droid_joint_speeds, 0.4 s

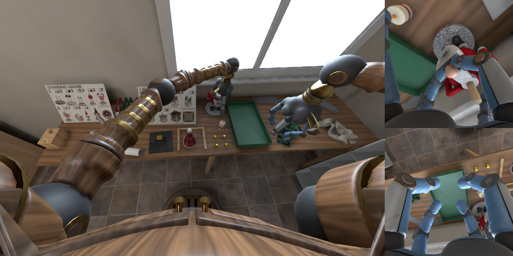R joints 91 108 -90 139 101 -76 12, 423 -405 376, 0 1 -100, 82 57 0, 54, tips 0 -36 179, 37 0 179, 0 37 179, -37 0 179. L joints -10 77 -83 49 67 -83 -29, 797 -202 198, 15 3 -99, -2 100 3, 17, tips 0 19 178, 128 0 171, 0 -18 178, -128 0 171. Torso joints 402. Base. Head 0 57. Camera 106 -5 869, 54 0 -84, 0 -100 0

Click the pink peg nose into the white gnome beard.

[0.00, 0.00, 0.00, 0.00, 0.00, 0.00, 0.00, 0.73, 0.000, 0.000, 0.000, 0.000, 0.000, 0.000, 0.000, 0.000, 0.000, 0.000, 0.000, 0.000, 0.00, 0.00, 0.00, 0.01, 0.00, 0.00, 0.00, 0.92, 0.000, 0.005, 0.003, 0.000, 0.000, 0.001, 0.000, -0.007, 0.005, 0.001, 0.000, 0.000, 0.000, 0.000, 0.000, 0.000, 0.00, 0.00]
